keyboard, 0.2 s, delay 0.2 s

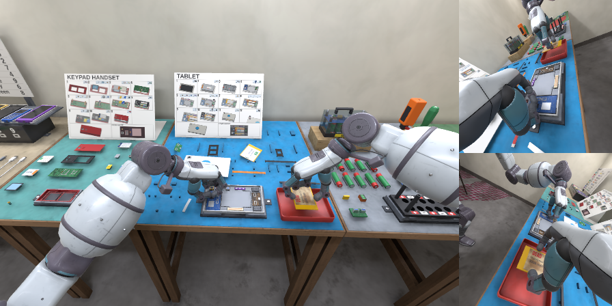R 233 504 438, 0 99 -12, -100 1 8, 34, tips 23 21 141, 23 95 142, 8 56 79. L -60 540 475, 16 99 3, -87 15 -47, 0, tips 24 -50 128, 30 -66 134, 9 -56 79. Base. Camera 555, 0 60 80, 100 0 0

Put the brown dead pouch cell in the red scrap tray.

R> f9 s1 x15
